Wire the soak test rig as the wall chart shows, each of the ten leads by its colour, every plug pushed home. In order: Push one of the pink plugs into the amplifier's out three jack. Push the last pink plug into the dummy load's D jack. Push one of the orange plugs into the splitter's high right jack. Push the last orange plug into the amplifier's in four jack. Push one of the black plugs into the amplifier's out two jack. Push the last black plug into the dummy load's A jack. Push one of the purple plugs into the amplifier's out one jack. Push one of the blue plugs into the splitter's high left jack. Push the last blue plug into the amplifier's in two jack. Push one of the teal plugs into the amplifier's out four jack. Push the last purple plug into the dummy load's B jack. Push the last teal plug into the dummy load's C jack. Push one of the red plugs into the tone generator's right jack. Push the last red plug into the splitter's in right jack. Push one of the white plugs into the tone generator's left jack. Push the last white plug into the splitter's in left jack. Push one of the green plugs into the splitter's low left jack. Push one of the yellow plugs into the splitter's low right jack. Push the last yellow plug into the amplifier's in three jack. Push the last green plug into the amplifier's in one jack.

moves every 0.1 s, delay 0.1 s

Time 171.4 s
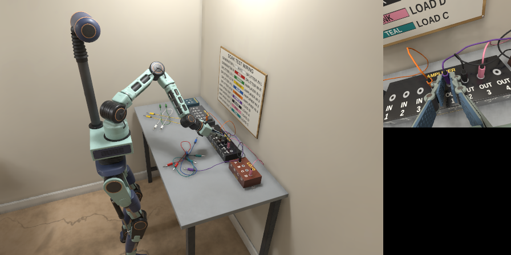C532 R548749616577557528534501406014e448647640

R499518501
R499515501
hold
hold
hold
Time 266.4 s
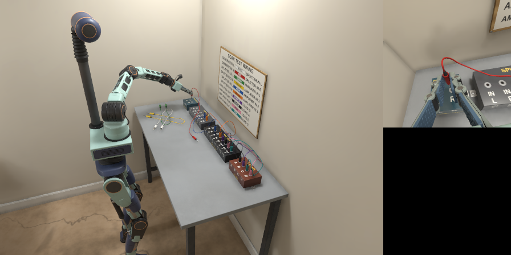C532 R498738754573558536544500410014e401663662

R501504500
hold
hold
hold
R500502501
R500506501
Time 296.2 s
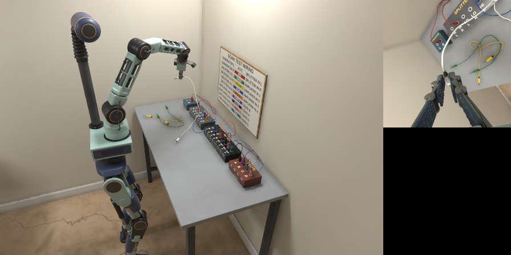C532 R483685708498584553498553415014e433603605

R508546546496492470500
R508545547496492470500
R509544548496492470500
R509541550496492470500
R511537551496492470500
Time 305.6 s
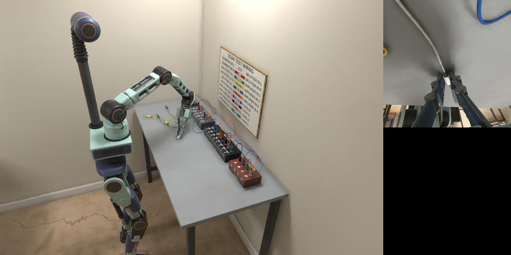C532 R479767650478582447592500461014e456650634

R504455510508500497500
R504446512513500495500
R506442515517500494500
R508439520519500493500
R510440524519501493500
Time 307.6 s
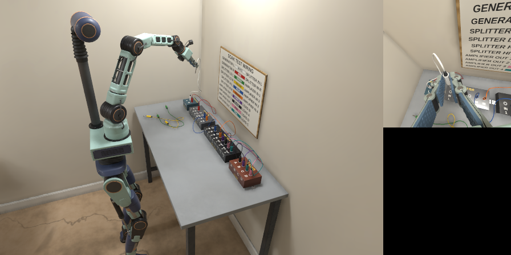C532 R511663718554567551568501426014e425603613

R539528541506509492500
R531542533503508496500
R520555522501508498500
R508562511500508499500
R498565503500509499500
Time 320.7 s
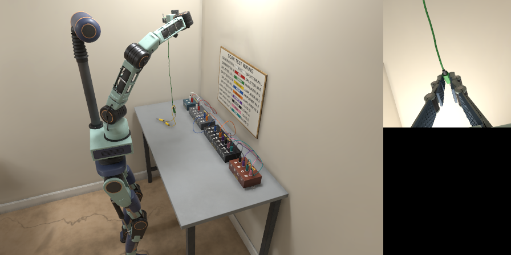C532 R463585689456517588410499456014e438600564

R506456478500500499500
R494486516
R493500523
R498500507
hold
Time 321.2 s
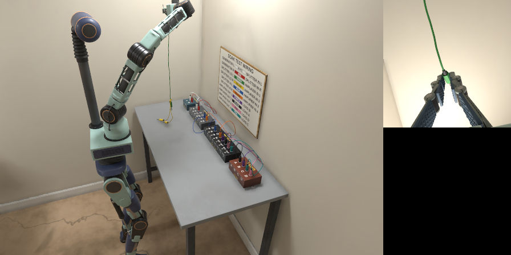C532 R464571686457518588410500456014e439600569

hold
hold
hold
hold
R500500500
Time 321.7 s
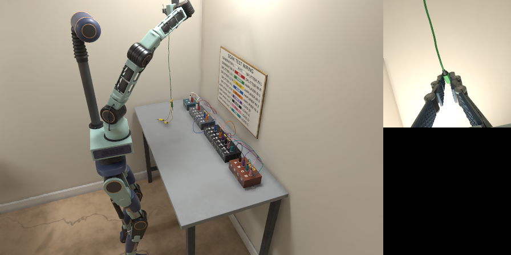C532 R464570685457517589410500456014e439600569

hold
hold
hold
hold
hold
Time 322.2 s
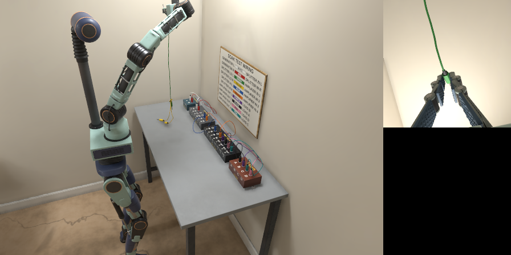C532 R464570685457517589410500456014e439600569

hold
hold
hold
hold
hold
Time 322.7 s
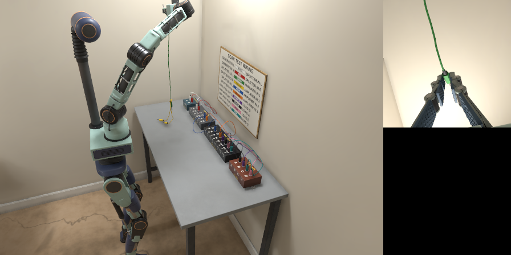C532 R464570685457517589410500456014e439600569

hold
hold
hold
hold
R500510500
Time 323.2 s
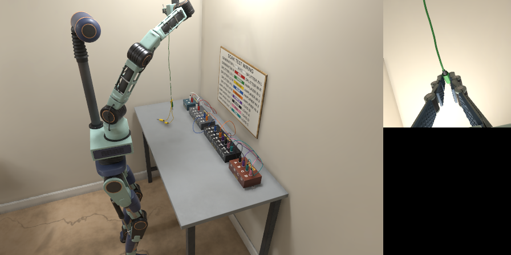C532 R464570685457517589410500456014e439600569

R500521500
R500530500
R500536499
R500541500
R500542500
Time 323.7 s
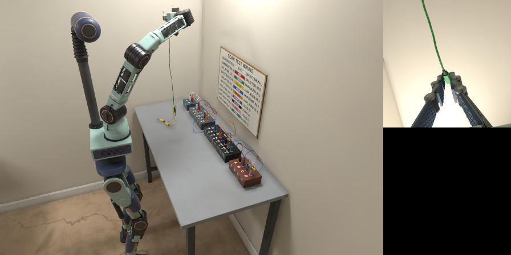C532 R464583685457517589410500456014e437600563

R500539500e503504487
R500534499
R501527499
R500519500
R500510500
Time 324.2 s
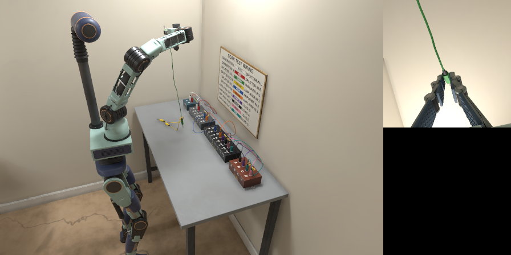C532 R464603685457517589410500456014e438602556

R500503500
hold
hold
hold
hold
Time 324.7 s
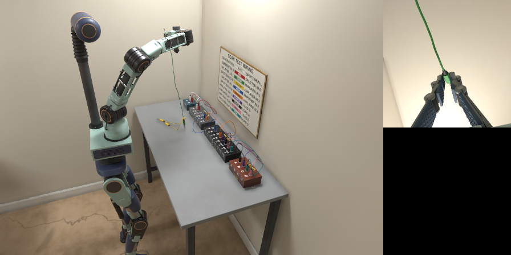C532 R464605685457517589410500456014e438602556

hold
hold
hold
hold
hold
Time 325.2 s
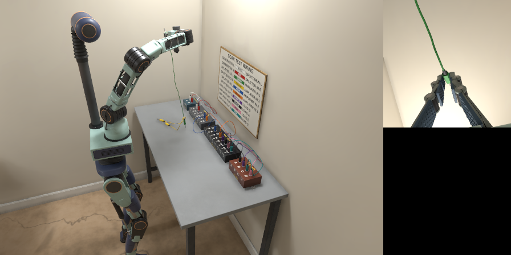C532 R464605685457517589410500456014e438602556

hold
hold
hold
hold
hold
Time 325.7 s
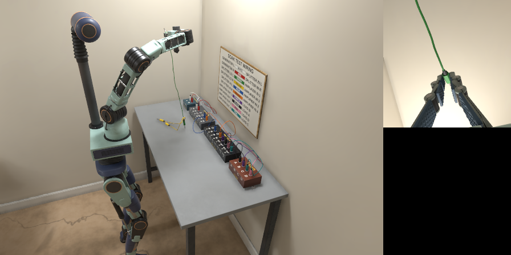C532 R464605685457517589410500456014e438602556

R502492484
R505484467
R506479454
R507478449
R508482446e490503476
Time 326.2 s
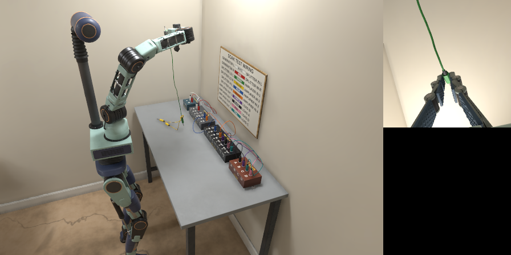C532 R467597667458517589410501457014e431600548

R508488446
R509493444
R508500444
R508513444
R508525444
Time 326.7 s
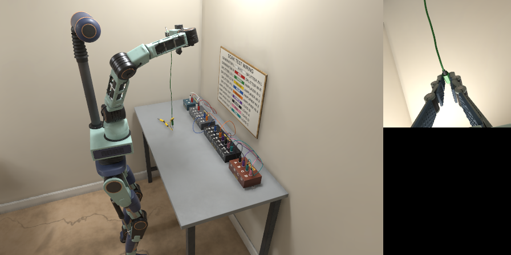C532 R471596637458517589410501457014e425603534

R509533447498498498500
R510536451497497495500
R511540461495496488500e506513484
R513545473492494482500e510509493
R515551491490493477500e513504503
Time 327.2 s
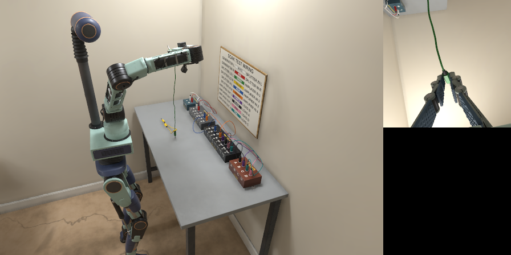C532 R476616614457530585413513452014e425610524

R517556508489492474500e514499510
R518557523488492473500e513495517
R517552533489493473500e510491522
R515550540489493473500e506489525
R514549541489493473500e504487526
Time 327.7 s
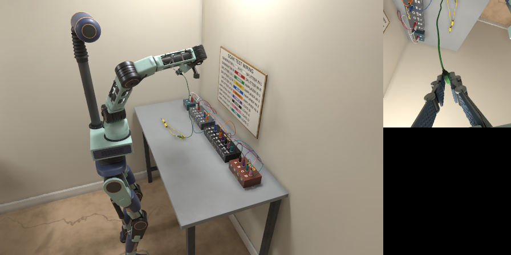C532 R485643624466561571432536436014e432609530

R515548541490493473500
R515547540491494473500
R515548540491494473500
R514549541490493473500
R515549541490493473500e501490537
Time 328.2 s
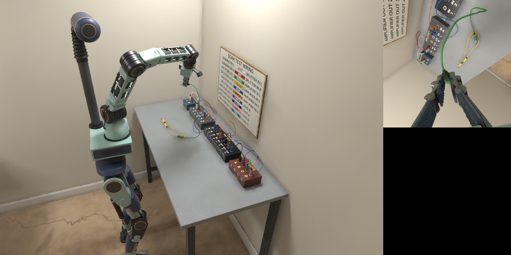C532 R494673648496586551468548418014e436602550

R515548539491494474500e501492540
R514547538491494474500e500492545
R514546538491494474500e505497546
R513543537492494475500e510503545
R512539535493494478500e512508545
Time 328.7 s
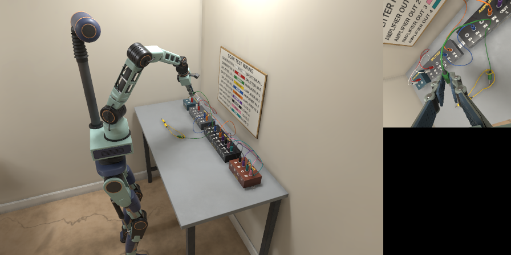C532 R501697667528588537497540408014e439600569

R511536535494494479500e509510549
R510535536494494479500e505512554
R510533537493495480500
R512532543492494478500
R514533548492494476500
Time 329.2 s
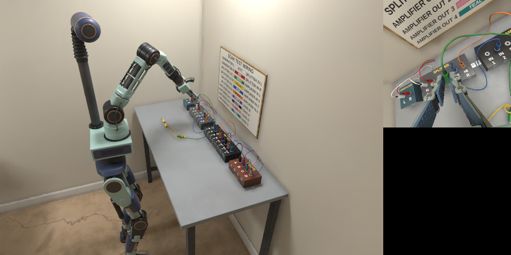C532 R509718689559575529523519405014e447611603

R512531548493494477500
R509529542495494481500
R507530532497496487500
R506533524499498493500
R504529513
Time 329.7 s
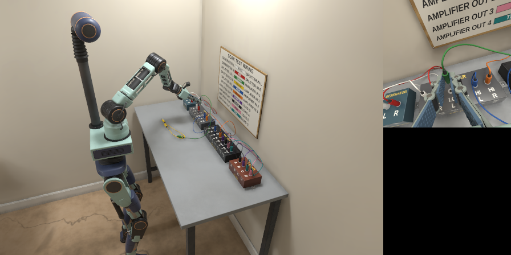C532 R514736710576558528535500406014e451633628

R502522504
R501512499
R500505499
hold
hold
hold
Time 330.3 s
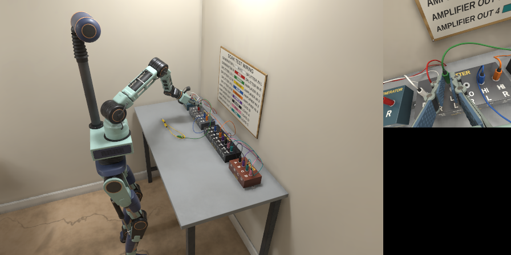C532 R514742711576558529535501406014e452638630

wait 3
R500503499
R499506499
R499509499
R499512500
R499514500
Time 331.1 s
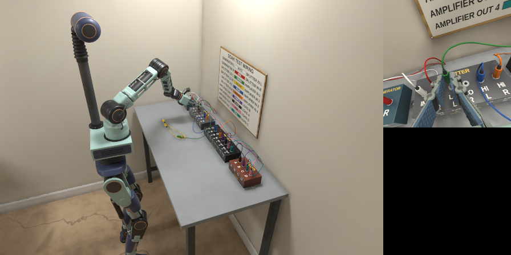C532 R514746710576558529535501406014e453640631

R499514500
R499516501500500500500
R499518501
R499518501
R499520500
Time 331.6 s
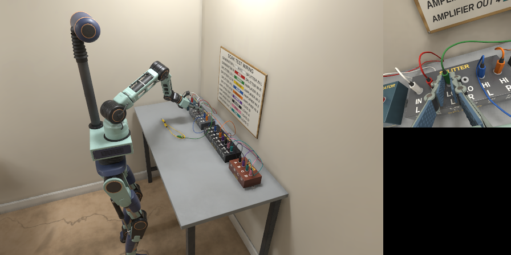C532 R514751710578556529534501406014e453645634

R499520500
R499515500
hold
hold
hold
R500508501
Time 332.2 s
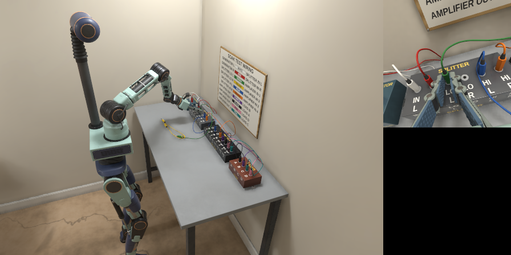C532 R514753710578555529534501406014e454647634

R500503501498500503516
R500502501
hold
hold
R499497499
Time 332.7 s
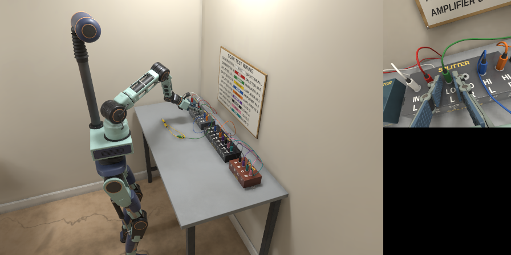C532 R514753710577558528534500406030e454646634

R489488495
R479478492500501501500
R477475490500505506500
R479478489499511511503e495477489
R480480486499516516500e498481487
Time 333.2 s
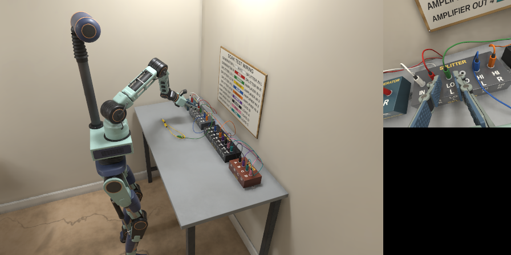C532 R506744707574562524529502404030e451635630

R478481482499519520500e500482484
R479483476501521522500e505484479
R481486470502522524500
R485492465503522525500
R488498462505522525500
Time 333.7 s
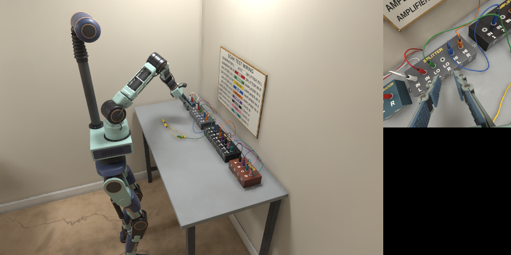C532 R495735694550587503490509401033e454626617

R491502458507523525500
R494505456509523525500e525498450
R495507454511523525500e526501442
R495508451512524525500e523503435
R495508450514524524500e518506429
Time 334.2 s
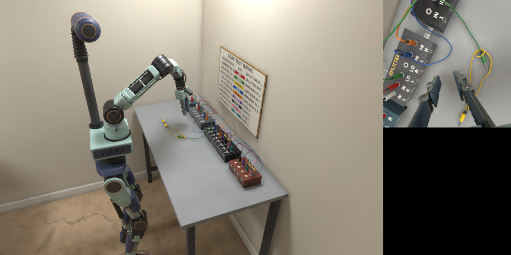C532 R490737671508599507446510417033e465624589

R495510450516524522500e514510423
R494514450517524521500e509517419
R494517452517523519500e505525419
R496521461516521515500
R497524472514517512500
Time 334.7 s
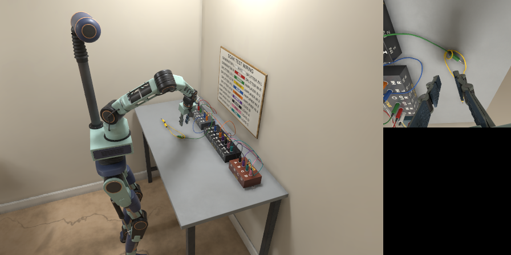C532 R487744645482590540413504451033e469634547

R498526484509511508500
R499525493505507505500
R499516498
hold
hold
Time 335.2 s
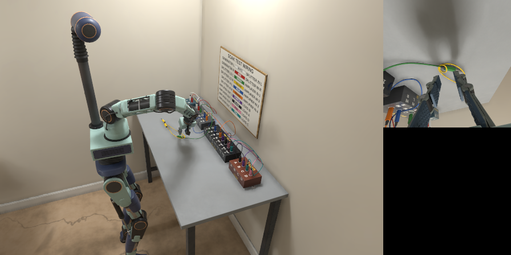C532 R486755639480582554406500466033e470644537

hold
R499486502
R495472507500499500500e492485500
R485471522500498500500e496482511
R476478537500497500500e502483526
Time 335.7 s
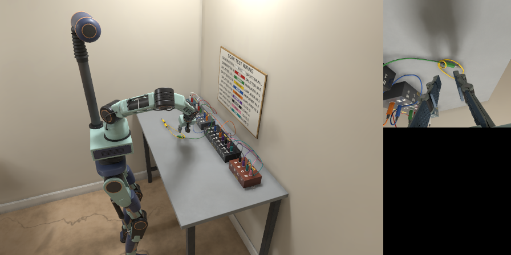C532 R484747641480582554406500465033e468638539

R470487547500497500500
R466494550500497500500
R466498550501497500500
R467500549501498500500e505495547
R467502550500498500500e504497550
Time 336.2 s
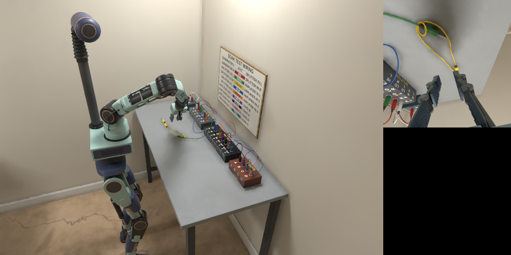C532 R468742667477582553408500460033e471632564

R468505549500497500500e501499552
R472513542501497500500e501504548
R477521533501498500500e502510542
R488525518e504513528
R496524507
